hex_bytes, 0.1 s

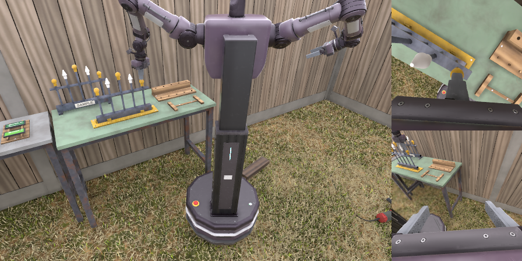R 672 432 1441, -74 49 46, 53 0 85, 110. L -348 588 1473, -10 99 8, 57 0 82, 0. Base. Camera 1615, 0 56 83, 100 0 0

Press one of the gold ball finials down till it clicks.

80680780B8008008000008227EC7928018027F2FF0800800800
